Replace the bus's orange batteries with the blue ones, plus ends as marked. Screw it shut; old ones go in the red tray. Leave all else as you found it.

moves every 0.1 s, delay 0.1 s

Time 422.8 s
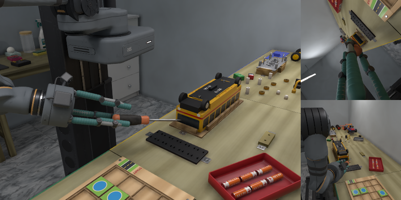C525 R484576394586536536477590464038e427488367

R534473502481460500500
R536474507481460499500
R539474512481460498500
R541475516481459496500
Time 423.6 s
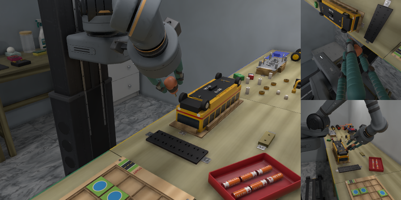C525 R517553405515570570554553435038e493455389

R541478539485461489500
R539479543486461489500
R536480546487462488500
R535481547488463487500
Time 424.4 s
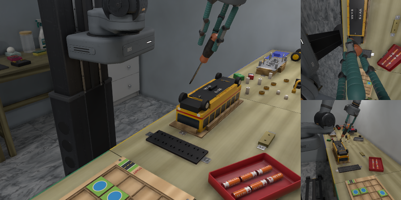C525 R549536444485595528598510519038e508442433

R532487554495467484500
R533489554496469485500
R533493552497472486500
R532497549498476487500
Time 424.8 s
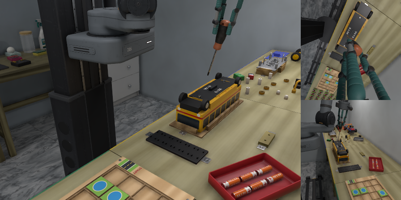C525 R564531467497599515577493563038e512441446

R526505540499481490500
R519511528500487492500
R511513514501493495500
R504511505501497498500
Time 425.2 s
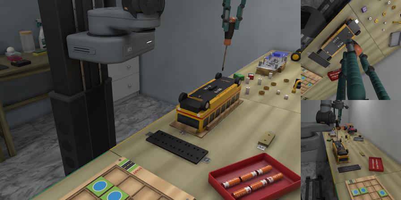C525 R573533482506599513558486580038e517442452

R501506500
R500502499
hold
hold
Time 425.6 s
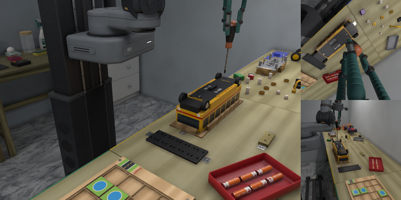C525 R574536483507599514556485582038e518443453

R500500499
hold
R500500499
R500500499
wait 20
R501503500
R502506500
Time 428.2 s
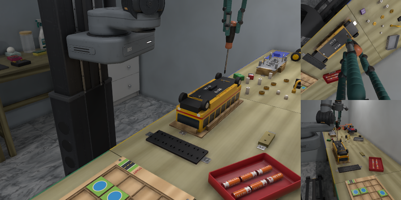C525 R574536483507599514556485581038e519443453

R501508499
R500509499
R500508500
R500506500
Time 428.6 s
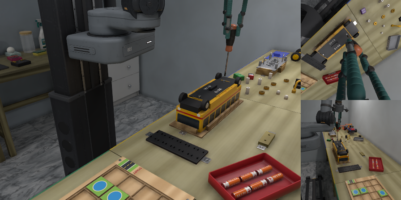C525 R575540483507599513556485581038e520444453

R500505500
R500505500
R500505500
R499505500500502500500
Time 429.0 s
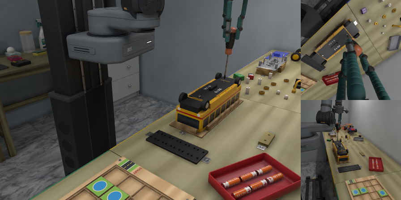C525 R575542483507599514556485581038e521444453

R498503501500512500500
R497501502500524499500
R496501504500539500500
R496501505499550500500
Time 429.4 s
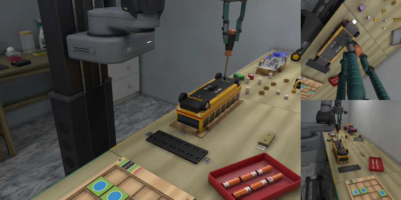C525 R574543483511599512574484565038e518443454

R497500506499555501500
R498500506500555501500
R499501506500557500500
R500501506500559500500
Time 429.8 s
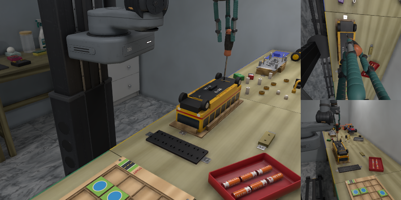C525 R573543486515599502599485502038e518442459

R501500507500559500500
R503500507500559500500
R505500505500559500500
R506501504500558499500
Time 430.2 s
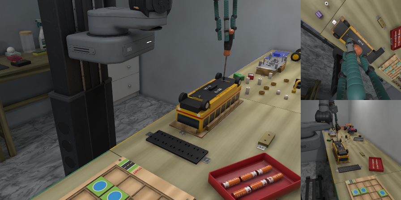C525 R574543489510599488556485419038e525444470

R507501503500558499500
R507500502500558499500
R507500500500558499500
R507500499500558499500e518510500
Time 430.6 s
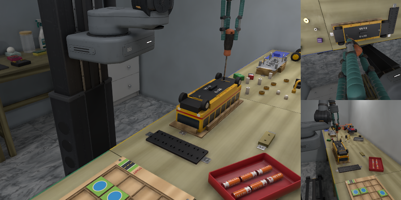C525 R576543490499599485485485402038e531447474

R507500497500558499500
R506500495500559499500
R505500494500559499500
R503500494499558500500
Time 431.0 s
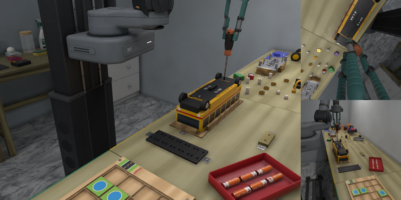C525 R579543488487599492410485458038e539450472

R502500494499558500500
R501500493499557500500
R500500494499548499500
R499500495500536499500
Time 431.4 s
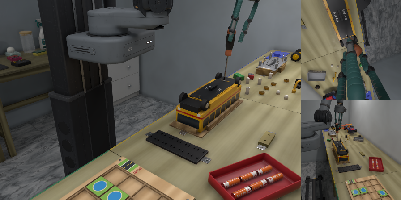C525 R580544485485599505410484540038e538449466

R500500498500521500500
hold
hold
hold
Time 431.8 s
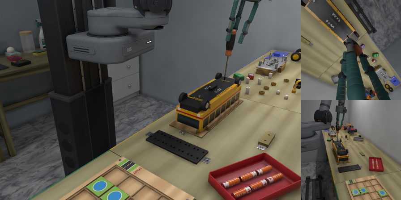C525 R580544484487599509423484562038e537448465

R499500500500500499500
hold
hold
hold
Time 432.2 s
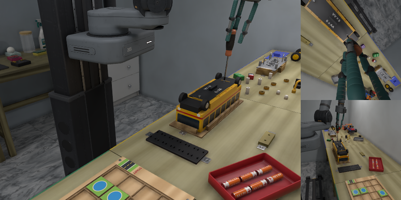C525 R580544484487599508423485562038e537448465

hold
R501498500500498500500
R502497501500494500500
R502496502500485500500
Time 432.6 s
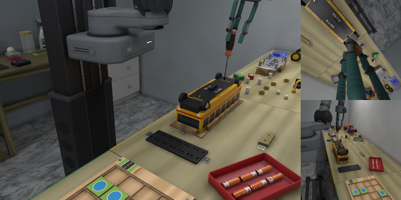C525 R580543484487599508422485561038e537448465

R501496503500474500500
R500497505500460500500
R500499507500449500500
R499500508501443500500
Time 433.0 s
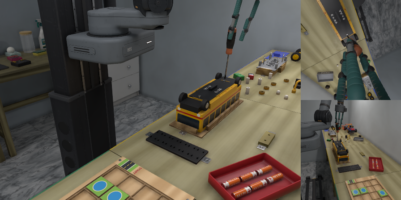C525 R580542486485599501403485518038e539450470

R498500507501442500500
R495500506500442500500
R494500505500443500500
R494500504500442500500
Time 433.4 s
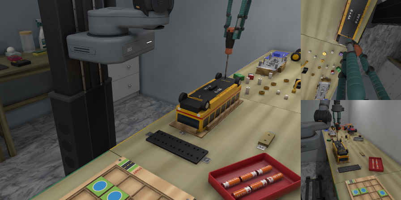C525 R579542489490599489423485438038e536449474

R493500502500442501500
R492499500500443501500
R493499499501443501500
R493500497501443501500
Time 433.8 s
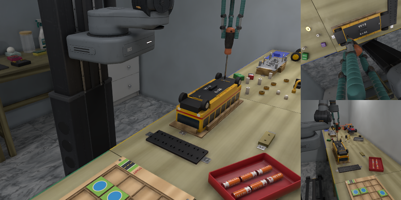C525 R576542490502599484497484401038e528445472

R493500496500442501500
R494499495500442501500
R496499494500442501500
R497500493500442501500
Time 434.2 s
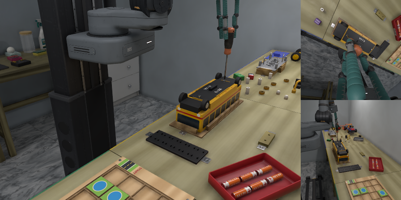C525 R574542489512599490566484426038e522443467

R499500493500442501500
R500500493500442501500
R502500493500442501500
R503500493501443500500
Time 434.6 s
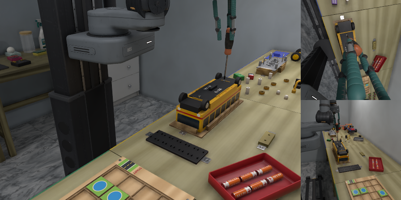C525 R573542486515599502599485502038e517442459

R504500494501445500500
R504499496500454500500
R504499497500465500500
R503500499500480499500
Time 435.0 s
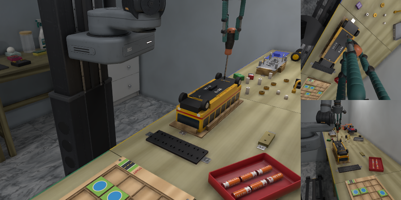C525 R574542483509599512569485570038e519443454

hold
hold
R499499500500500500500
hold
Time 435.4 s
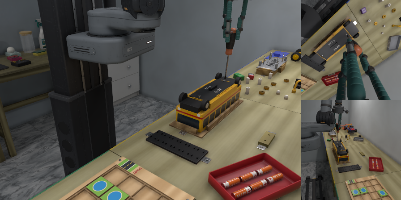C525 R575542483508599514556484581038e520444453

R500500500
hold
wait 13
R500502501501500500500
R500504501503500500500
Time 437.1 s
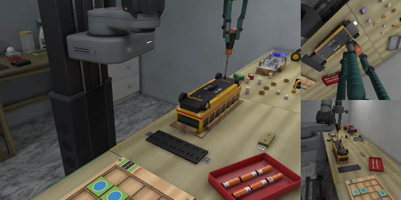C525 R575542483508599514556484581038e521444453

R500505500
R500505500501502500500
R498504501500512500500
R497505502499524500500
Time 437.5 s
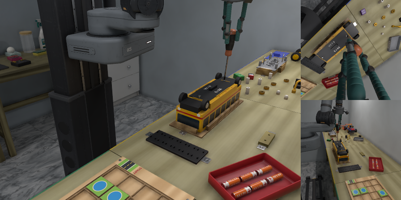C525 R575543483509598516562482577038e520444453

R497505504499538501500e493494509
R497505505500548501500e493492516
R497505506500553501500
R498505507499553501500
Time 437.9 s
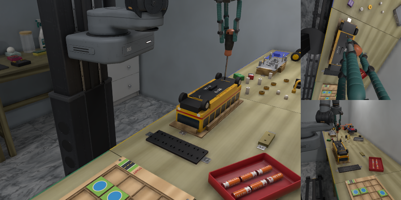C525 R573543485517598507595482524038e516441458

R499505506500555501500
R501505506501557501500
R502505506501558500500
R504505506500559500500
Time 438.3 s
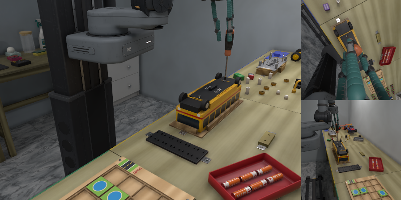C525 R573543488517598495587482455038e517440465

R505505505500559500500
R506505504501559500500
R508503502500559499500
R508503501500559498500
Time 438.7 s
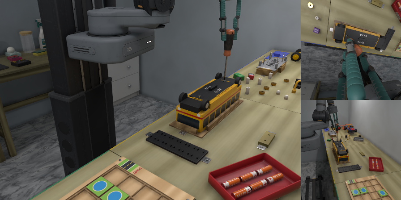C525 R576544490504598483511483402038e528444477

R508503499499559498500
R508503498499559498500
R507502496499558498500
R506502495499559498500
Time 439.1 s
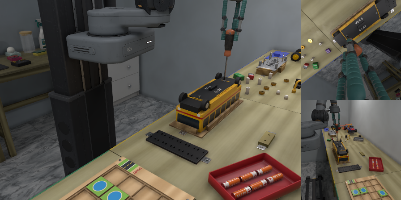C525 R579544490489598485433482428038e537448480

R505502493499559499500
R504502493499559499500
R502502493499558499500
R500502493499558500500
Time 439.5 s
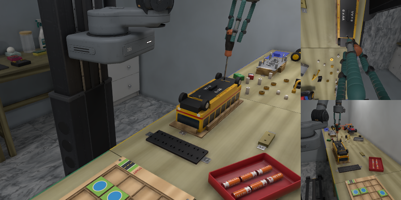C525 R580544487483598497402482495038e541449477

R499501494499551500500
R499501495499540500500
R499499498499523500500
R500496500499507501500
